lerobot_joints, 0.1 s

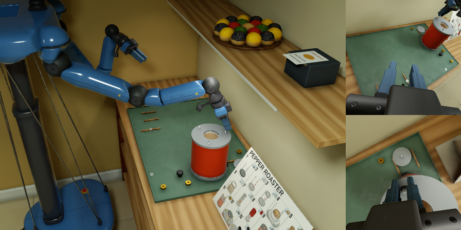R joints 22 63 47 2 -86 -5, 769 -488 252, 39 -12 -91, -29 -96 0, 17. L joints -7 22 143 32 -111 0, 502 53 374, 61 -58 -54, -62 -78 13, 28. Torso joints 716. Base. Camera 157 -1654 1156, 24 80 -55, 96 -28 1
{"right_j1.pos": 22.3, "right_j2.pos": 62.6, "right_j3.pos": 46.9, "right_j4.pos": 2.0, "right_j5.pos": -85.6, "right_j6.pos": -5.2, "right_grip.pos": 18, "left_j1.pos": -6.8, "left_j2.pos": 22.2, "left_j3.pos": 143.0, "left_j4.pos": 32.5, "left_j5.pos": -110.9, "left_j6.pos": -0.2, "left_grip.pos": 30, "t1.pos": 716.1, "forward.pos": 0.0, "left.pos": 0.0, "turn_left.pos": 0.0}

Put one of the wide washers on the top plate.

{"right_j1.pos": 22.2, "right_j2.pos": 62.4, "right_j3.pos": 46.6, "right_j4.pos": 2.0, "right_j5.pos": -85.2, "right_j6.pos": -5.3, "right_grip.pos": 10, "left_j1.pos": -6.7, "left_j2.pos": 22.2, "left_j3.pos": 143.0, "left_j4.pos": 32.5, "left_j5.pos": -110.9, "left_j6.pos": -0.2, "left_grip.pos": 30, "t1.pos": 716.1, "forward.pos": 0.1, "left.pos": -0.1, "turn_left.pos": 0.0}
